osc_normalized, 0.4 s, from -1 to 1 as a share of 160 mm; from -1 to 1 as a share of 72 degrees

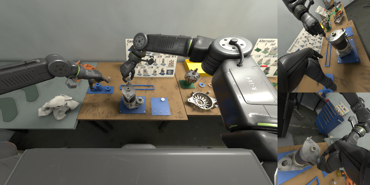R 476 58 230, 4 2 -100, -57 82 -1, 12, tips 13 23 104, 13 56 105, 6 38 53, -8 36 47, -18 35 43. L 447 218 216, 0 0 -100, -57 82 0, 59, tips 13 9 104, 13 -87 104, 5 -37 62, -8 -34 55, -18 -33 50. Base. Head 0 56. Camera 125 1 625, 56 0 -83, 0 -100 0

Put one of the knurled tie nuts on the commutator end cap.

[0.002, 0.004, -0.064, 0.000, 0.000, 0.000, 1.00, 0.000, 0.000, 0.000, 0.000, 0.000, 0.000, 0.000, 0.000, 0.000, 0.000, 0.000, 0.000, 0.000, 0.000, 0.000, 0.000, 0.000, 0.000, 0.000, 0.000, 0.000, -0.44, 0.000, 0.000, 0.000, 0.000, 0.000, 0.000, 0.000, 0.000, 0.000, 0.000, 0.000, 0.000, 0.000, 0.000, 0.000, 0.000, 0.000, 0.000, 0.000, 0.000]
